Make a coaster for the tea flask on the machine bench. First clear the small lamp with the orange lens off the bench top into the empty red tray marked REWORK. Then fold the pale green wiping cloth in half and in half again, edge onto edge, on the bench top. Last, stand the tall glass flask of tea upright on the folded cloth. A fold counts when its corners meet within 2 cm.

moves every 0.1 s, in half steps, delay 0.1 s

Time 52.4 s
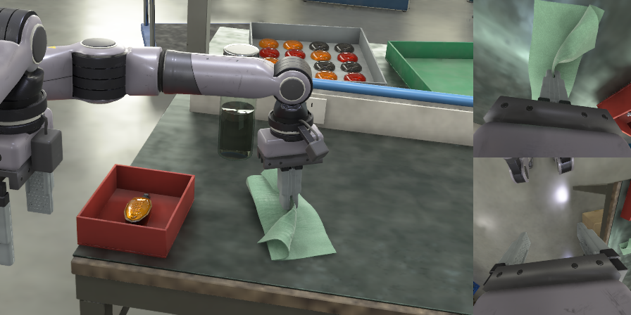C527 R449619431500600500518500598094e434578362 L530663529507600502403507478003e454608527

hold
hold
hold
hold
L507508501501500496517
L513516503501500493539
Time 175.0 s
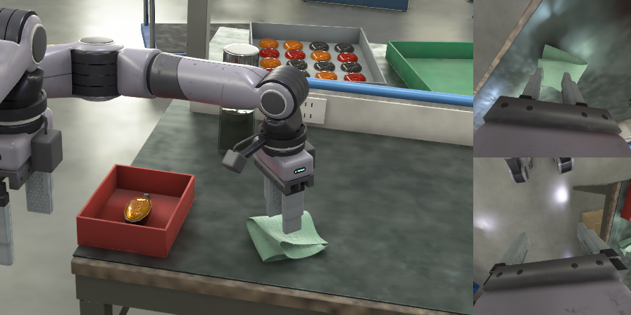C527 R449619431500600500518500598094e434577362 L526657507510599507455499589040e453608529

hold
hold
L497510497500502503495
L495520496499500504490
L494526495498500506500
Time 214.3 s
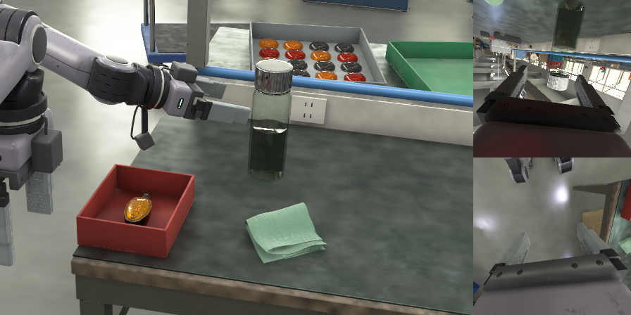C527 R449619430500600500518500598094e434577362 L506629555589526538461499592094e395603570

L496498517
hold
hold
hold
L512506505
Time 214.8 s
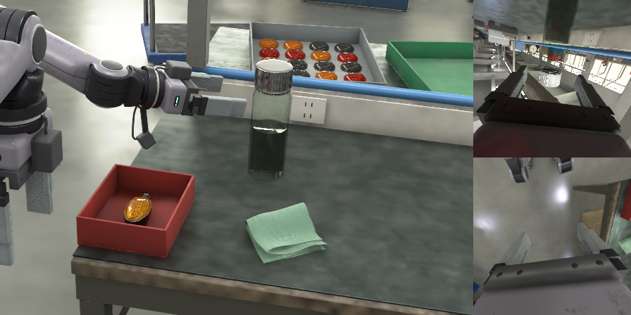C527 R449619431500600500518500598094e434577362 L505629560590520538461500592094e391603571

L525514510
L543524517
L556526523
L560520524501500498500
L556514523
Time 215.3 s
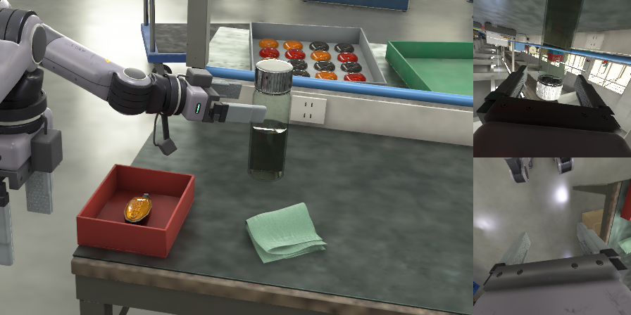C527 R449619431500600500518500598094e434577362 L515634564590519538461500592094e399605570

L553508524
L552502522
L543500517
L531500513
L516500508
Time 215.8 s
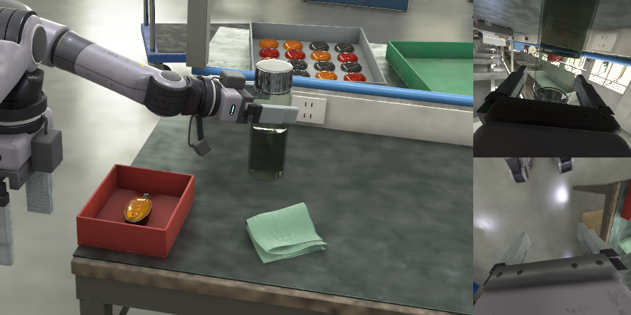C527 R449619431500600500518500598094e434577362 L528635570591519538461500592094e410607567

hold
hold
L500500500500500500460
L500500500500500500460
L500500500500500500460
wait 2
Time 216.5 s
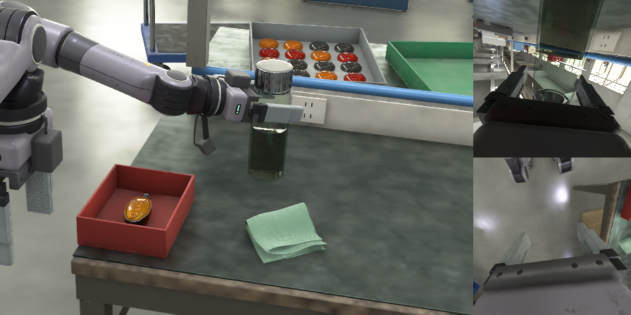C527 R449619431500600500518500598094e434577362 L530635570591519538461500592089e411608566

L500500500500500500460
L500502497500500500490
L500502497500500500490
L501502498499500502490
L501502498
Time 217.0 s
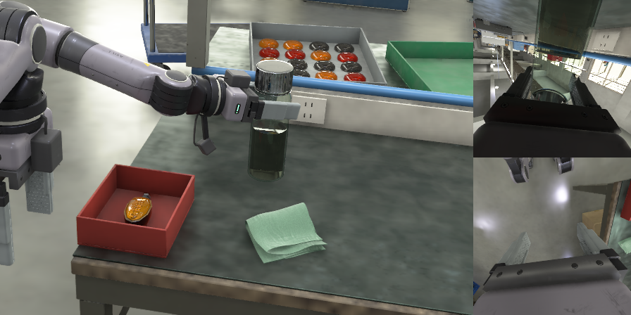C527 R449619431500600500518500598094e434577362 L529635570590519538461500592071e411608566

hold
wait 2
L500494497
L501484496
L502466494498502499500
L501444493
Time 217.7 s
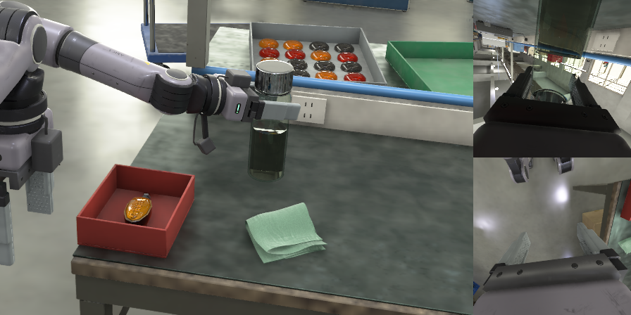C527 R449619431500600500518500598094e434577362 L530635570590520538461500592071e411608566

L501436480500502497500
L505444465501504498500
L510460444501508498500
L513476425500512500500
L515486413498512499500
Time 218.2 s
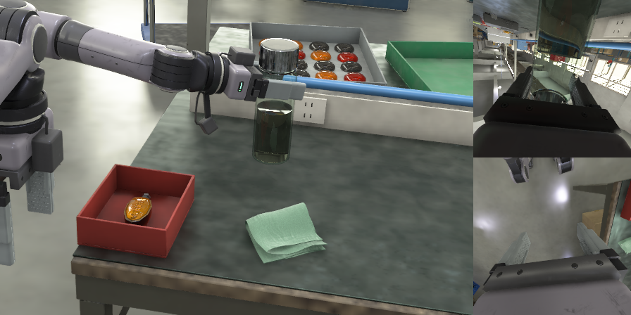C527 R449619431500600500518500598094e434577362 L531623563592519535465500594071e412606566

L515492411500512500500
L513498409500512500500e534498487
L515496411501514498500e534496484
L514494408501514498500e535500483
L514496408500514500500e538502479
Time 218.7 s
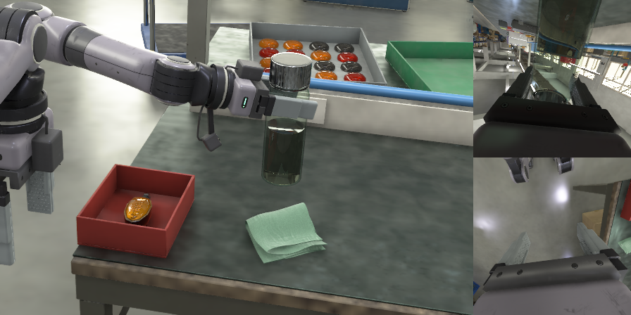C527 R449619431500600500518500598094e434577362 L534621539595519524476500597071e420606563

L513496409500512500500e540502476
L513496412500512500500e538502477
L512500419500512500500e536504475
L511502431500510500500e532504477
L506514455500506500500e521506484
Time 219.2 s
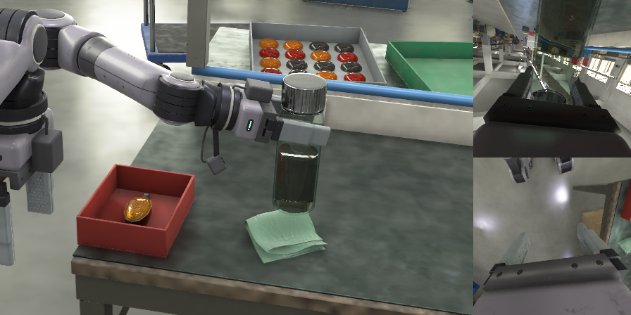C527 R449619431500600500518500598094e434577362 L538621516597519513487500599071e430607557

L502524476500504500500
L499530492
L497528497
L496522502
L496516505
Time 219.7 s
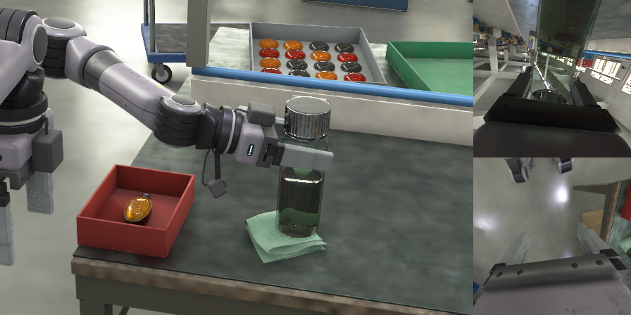C527 R449619431500600500518500598094e434577362 L539628509598519510490500600071e433610554

L498512506
L496508505
L497504503
hold
hold
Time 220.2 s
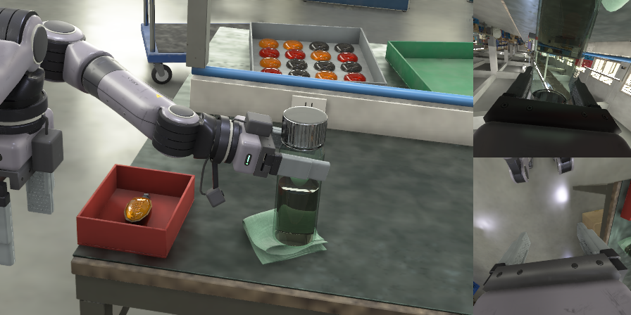C527 R449619431500600500518500598094e434577362 L538632511598519510490500600071e432611555

L498496499
hold
hold
L498494499
hold
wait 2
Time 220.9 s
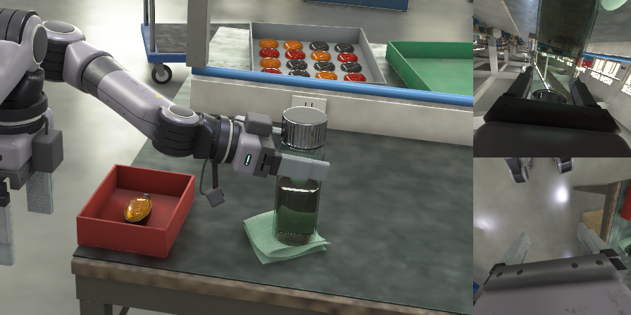C527 R449619431500600500518500598094e434577362 L538631511598519510490500600071e432611555

L497500500
L497504503
L497506503
L497504503
L497500503
L499498502
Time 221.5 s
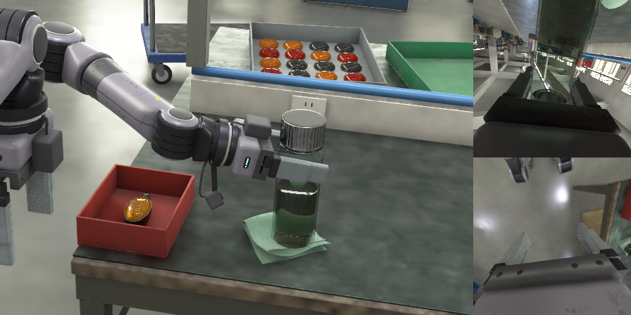C527 R449619431500600500518500598094e434577362 L538633511598519510490500600071e432612555

hold
hold
hold
L503492500
L506488499
L510488501
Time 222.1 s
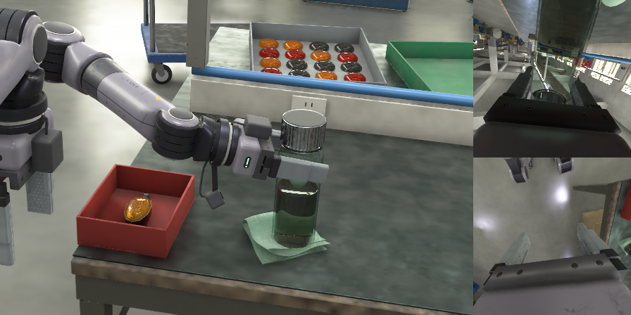C527 R449619431500600500518500598094e434577362 L538633511598519510490500600071e432612555

L512492502
L512498505
L506502505
L499506504
L495506503
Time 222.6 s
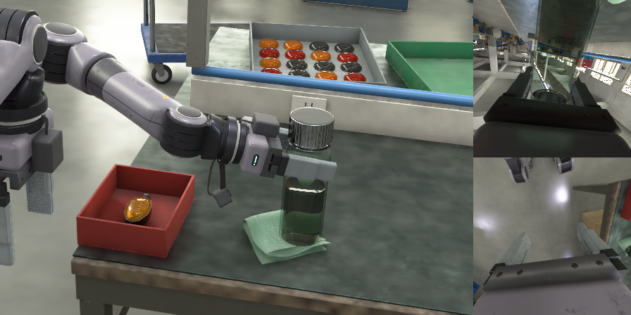C527 R449619431500600500518500598094e434577362 L541633512598519510490500600071e433612554

L496502502
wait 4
L499500502
hold
hold
L499502502
hold
